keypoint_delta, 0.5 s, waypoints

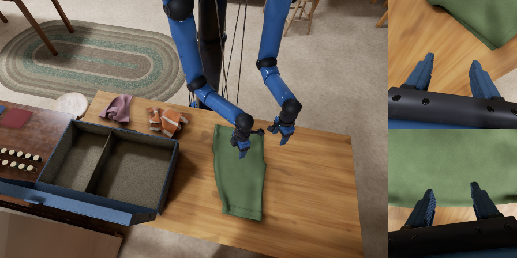R 205 1039 449, 4 99 -13, 32 -14 -94, 60. L 413 1039 519, 5 99 -13, -31 14 94, 62. Base. Camera 1170, -1 88 48, 100 1 0

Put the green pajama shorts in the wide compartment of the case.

R500500500 L500500499500501501500501501 B547592336
